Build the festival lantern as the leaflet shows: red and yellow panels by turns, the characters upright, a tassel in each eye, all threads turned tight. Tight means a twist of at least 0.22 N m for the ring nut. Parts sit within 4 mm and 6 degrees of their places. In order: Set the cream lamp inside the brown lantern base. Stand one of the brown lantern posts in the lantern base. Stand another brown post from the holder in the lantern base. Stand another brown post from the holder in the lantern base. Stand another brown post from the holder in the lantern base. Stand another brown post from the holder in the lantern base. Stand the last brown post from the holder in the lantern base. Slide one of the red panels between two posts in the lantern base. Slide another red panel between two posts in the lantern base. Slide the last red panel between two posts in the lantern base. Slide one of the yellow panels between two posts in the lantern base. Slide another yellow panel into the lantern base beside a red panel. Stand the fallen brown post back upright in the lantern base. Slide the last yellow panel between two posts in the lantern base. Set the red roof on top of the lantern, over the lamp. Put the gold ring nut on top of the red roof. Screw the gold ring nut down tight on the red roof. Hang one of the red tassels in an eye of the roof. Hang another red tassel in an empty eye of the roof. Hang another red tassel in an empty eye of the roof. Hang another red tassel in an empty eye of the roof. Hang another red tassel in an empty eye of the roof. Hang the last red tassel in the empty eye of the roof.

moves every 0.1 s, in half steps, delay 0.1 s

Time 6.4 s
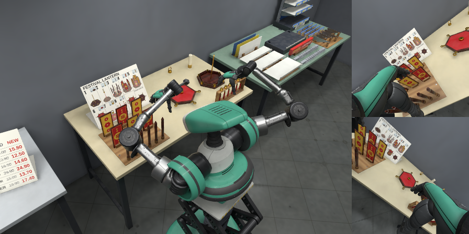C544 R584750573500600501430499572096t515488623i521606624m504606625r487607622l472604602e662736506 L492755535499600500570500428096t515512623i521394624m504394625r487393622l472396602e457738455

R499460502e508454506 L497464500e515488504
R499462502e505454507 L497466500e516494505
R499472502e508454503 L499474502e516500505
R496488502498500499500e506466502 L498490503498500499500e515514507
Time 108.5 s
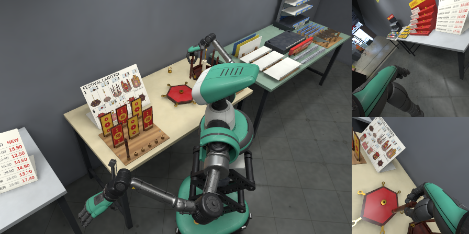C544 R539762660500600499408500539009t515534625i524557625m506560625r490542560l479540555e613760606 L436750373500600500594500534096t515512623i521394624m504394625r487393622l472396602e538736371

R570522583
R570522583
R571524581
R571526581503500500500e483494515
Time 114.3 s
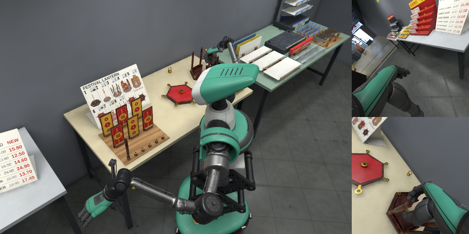C544 R574784697500600500408500539031t515524625i523569626m506569626r490541566l479539559e608757611 L436750373500600500594500534096t515512623i521394624m504394625r487393622l472396602e538736371

R433464437
R423480427498496499500
R420488424497494500500e512524481
R418488423499494502500e507524485
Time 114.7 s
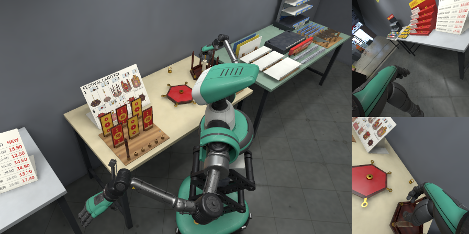C544 R561776685500600501407500537031t515524625i523569626m506569626r490541566l479539559e612759607 L436750373500600500594500534096t515512623i521394624m504394625r487393622l472396602e538736371

R420488424499494502500e503518490
R422488421499494502500
R423490419497494500500
R425490418497494500500
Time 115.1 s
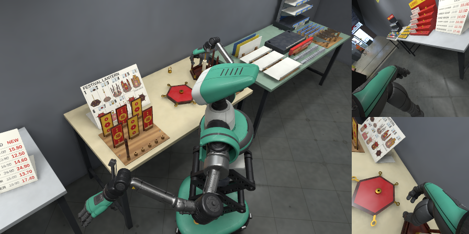C544 R544773669500600501406500533031t515524625i523569626m506569626r490541566l479539559e613762604 L436750373500600500594500534096t515512623i521394624m504394625r487393622l472396602e538736371

R426490416499494502500e495502503
R429492416499494502500e489504507
R429490416e486498512
R429490416498494499500e484492518
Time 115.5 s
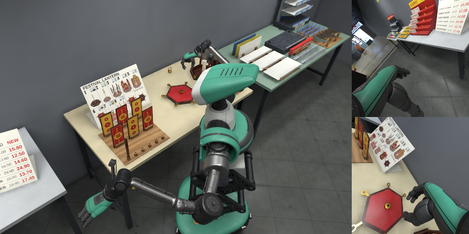C544 R528771652500600500405500530031t515524625i523569626m506569626r490541566l479539559e613763605 L436750373500600500594500534096t515512623i521394624m504394625r487393622l472396602e538736371

R432490416500494500500e481484521
R432492416500494500500e476486524
R430490414499494502500e468484528
R429490416497494500500e460474535
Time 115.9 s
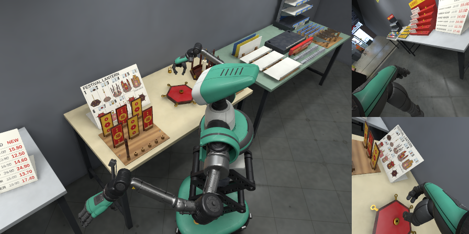C544 R515770637500600501404500527031t515524625i523569626m506569626r490541566l479539559e609760609 L436750373500600500594500534096t515512623i521394624m504394625r487393622l472396602e538736371

R432492416e454470535
R433494414500496500500e449470536
R432490416500494500500e440464537
R433494414500494500500e432462535
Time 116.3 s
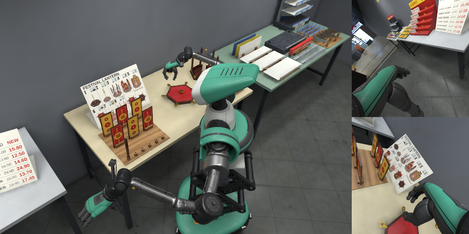C544 R498767616500600501403500523031t515524625i523569626m506569626r490541566l479539559e599754617 L436750373499600500594500534096t515512623i521394624m504394625r487393622l472396602e538736371

R434490412499494502500
R438494411
R442496409500496500500
R446496407500494500500
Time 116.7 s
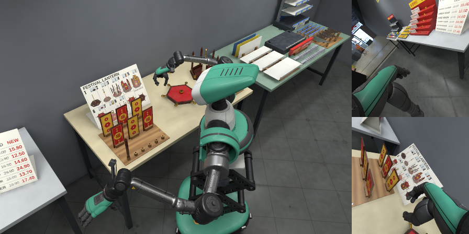C544 R483766598500600500402500519031t515524625i523569626m506569626r490541566l479539559e583744624 L436750373500600500594500534096t515512623i521394624m504394625r487393622l472396602e538736371

R451498403500494500500
R456498401499494502500
R458500401e407456488
R460500399500496500500e404450480
